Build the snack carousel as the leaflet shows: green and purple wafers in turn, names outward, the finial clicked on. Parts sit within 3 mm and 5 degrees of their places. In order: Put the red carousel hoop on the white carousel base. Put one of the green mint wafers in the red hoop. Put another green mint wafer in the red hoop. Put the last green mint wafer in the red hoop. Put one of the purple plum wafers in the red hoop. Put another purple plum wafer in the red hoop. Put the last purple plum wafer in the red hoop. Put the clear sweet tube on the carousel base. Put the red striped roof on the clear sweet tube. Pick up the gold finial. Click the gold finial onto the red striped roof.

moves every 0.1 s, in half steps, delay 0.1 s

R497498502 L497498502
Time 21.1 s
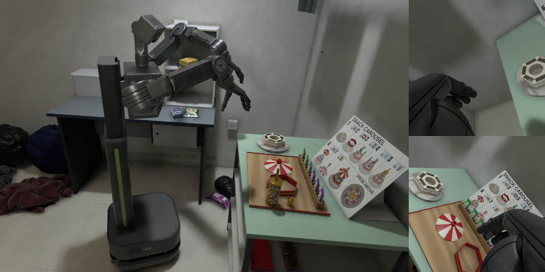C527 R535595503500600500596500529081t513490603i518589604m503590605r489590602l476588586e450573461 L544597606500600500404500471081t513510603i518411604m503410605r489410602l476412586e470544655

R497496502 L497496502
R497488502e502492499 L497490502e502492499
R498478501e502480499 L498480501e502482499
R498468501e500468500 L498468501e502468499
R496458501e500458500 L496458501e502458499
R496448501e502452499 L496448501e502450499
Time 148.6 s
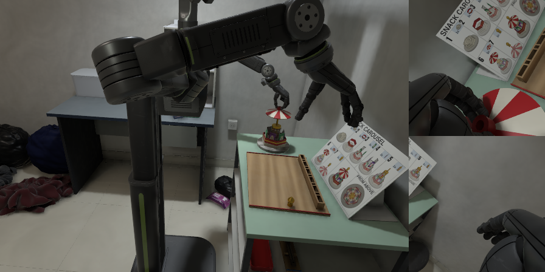C527 R563550375500600500600500496081t513490603i518589604m503590605r489590602l476588586e469528362 L606621583500600500412500547016t513477604i520449605m505448605r491465547l482465543e519550611

L500498500494486502500t503485495r500499499
L500504500
L497512499498492501500
L497518499
L497520499
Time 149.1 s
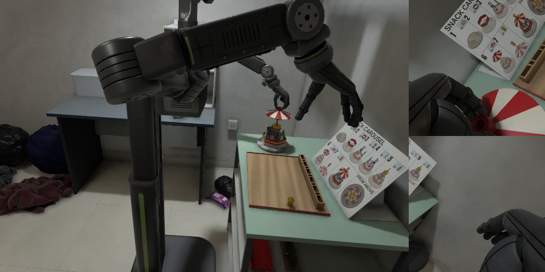C527 R563550375500600500600500496081t513490603i518589604m503590605r489590602l476588586e469528362 L606623582499600498409500541016t514477604i520449605m505448605r491464547l482465542e519551611

L500524500
L498532501t501486496i498508497
L497540499
L497546499
L497544499
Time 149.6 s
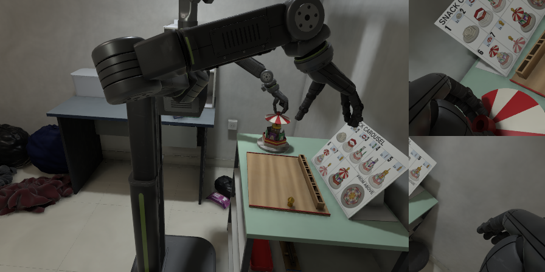C527 R563550375500600500600500496081t513490603i518589604m503590605r489590602l476588586e469528362 L606631582499600498409500541016t514477604i520449605m505448605r491464547l482465542e522552610

L497540499
L498530501
L498520501
hold
hold
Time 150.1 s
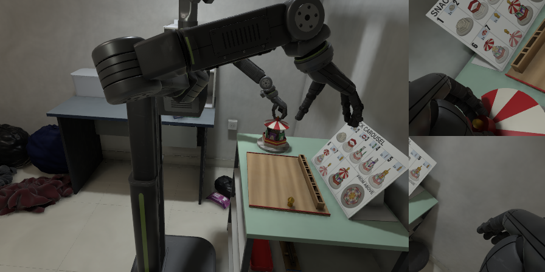C527 R563550375500600500600500496081t513490603i518589604m503590605r489590602l476588586e469528362 L606637582499600498409500541016t514477604i520449605m505448605r491464547l482465542e524554609

L497500499t500485496m500506498
hold
hold
Lt501492498i499504499m500503499
Lt501500500i500499500m500501500
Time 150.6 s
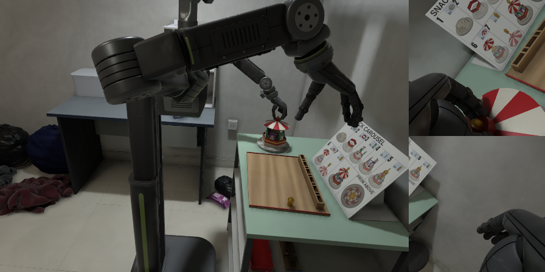C527 R563550375500600500600500496081t513490603i518589604m503590605r489590602l476588586e469528362 L606637582499600498409500541018t513478604i520448605m505447606r491464547l482465542e524554609

Lt501501500m500499500
Lt501501500i500498500m500498500
Lt500502500i500498500m500498500
Lt500503500i500497500m500497500
Lt500508500i500490500m500491500r500501503l500501503
Lt500512500i500485500m500486500
Lt500511500i500485500m500486500r500501506l500502505
Lt500506500r500501503l500501502
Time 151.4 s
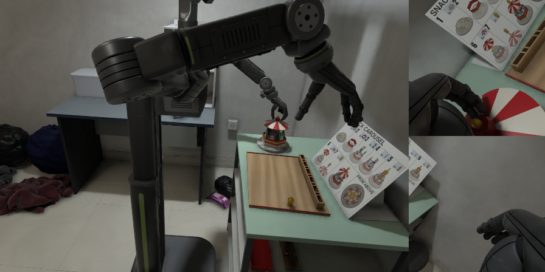C527 R563550375500600500600500496081t513490603i518589604m503590605r489590602l476588586e469528362 L606637582499600498409500541041t513488605i520435606m505435606r492465549l482466545e524554609

Ll500500501
Lr500500502l501500501
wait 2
Lr500500502l500500501
Ll500500501
L500488500l500500501
L500468500l500500501
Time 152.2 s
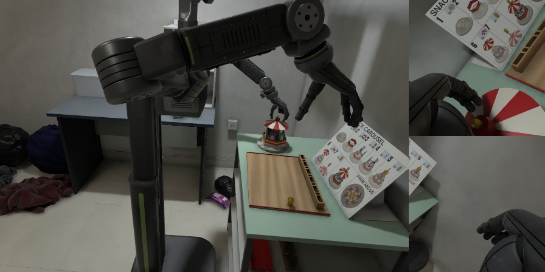C527 R563550375500600500600500496081t513490603i518589604m503590605r489590602l476588586e469528362 L606637582499600498409500541051t513492605i520429605m506429606r492466555l482467549e524554609

L496452483
L492450452500498500500
L489466418500494500500
L486488389500490500500
L486510375500490500500
